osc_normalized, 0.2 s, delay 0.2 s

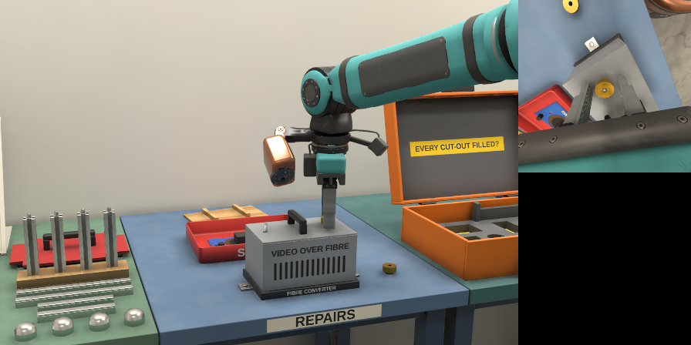R 568 56 116, 0 0 -100, -87 49 0, 38. Camera -357 670 454, 87 -45 -23, -46 -89 0

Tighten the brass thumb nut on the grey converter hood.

[-0.002, 0.000, -0.001, -0.003, 0.011, 0.665, 0.30]
